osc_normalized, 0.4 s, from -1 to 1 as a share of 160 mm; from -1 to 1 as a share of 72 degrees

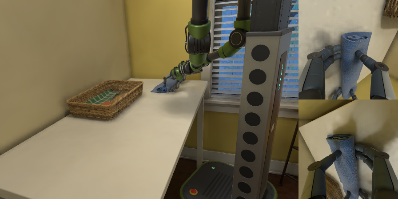R 529 -260 810, 55 16 -82, -79 -23 -57, 34, tips 0 -25 145, 12 25 147, -12 26 146. L 465 -73 808, 54 15 -82, 79 23 57, 33, tips 0 25 145, 12 -24 146, -12 -24 146. Base. Camera -321 984 1220, 63 -69 -35, -75 -65 -7

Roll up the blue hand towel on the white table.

[-0.005, 0.000, -0.019, 0.003, -0.012, 0.000, 0.81, 0.000, 0.030, 0.001, 0.000, -0.035, 0.001, 0.000, -0.026, 0.000, -0.007, -0.001, -0.017, 0.004, -0.013, -0.001, 0.85, 0.000, -0.033, 0.002, 0.000, 0.033, 0.001, 0.000, 0.033, 0.001, 0.000, 0.000, 0.000]
